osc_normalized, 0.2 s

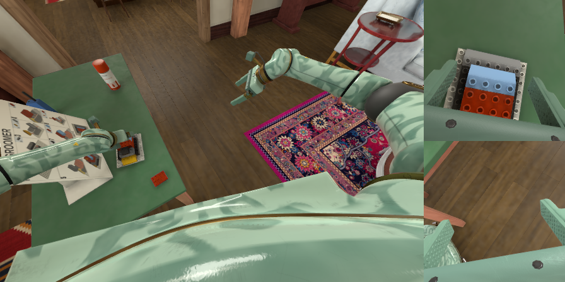R 567 -235 224, 30 57 -76, 89 -46 0, 110. L 554 317 83, 58 6 -81, 11 -99 0, 90. Base. Camera 114 -15 685, 47 -11 -88, -23 -97 0

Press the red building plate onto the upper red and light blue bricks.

[0.000, 0.000, 0.000, 0.000, 0.000, 0.000, -1.00, -0.169, -0.109, 0.079, 0.000, 0.000, 0.053, -0.64, 0.000, 0.000, 0.000]
